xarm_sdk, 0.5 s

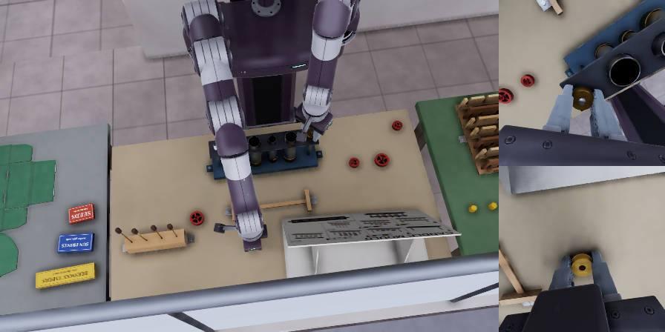R 604 -131 816, -1 0 -100, 100 1 -1, 29. L 337 84 962, -1 0 -100, -70 -72 0, 27. Base. Camera 951 -106 2162, -40 0 -91, 11 99 -5
right.set_servo_cartesian([603.6, -131.0, 815.6, -179.5, 0.3, 90.4])
right.set_gripper_position(259)
left.set_servo_cartesian([337.4, 83.9, 962.2, 179.9, 0.5, -44.2])
left.set_gripper_position(245)
base.move(0.0, 0.0, 0.0)

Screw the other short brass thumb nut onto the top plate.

right.set_servo_cartesian([590.5, -134.0, 871.2, -179.5, 0.1, 97.9])
right.set_gripper_position(172)
left.set_servo_cartesian([337.7, 83.0, 961.3, 179.8, 0.4, -44.2])
left.set_gripper_position(0)
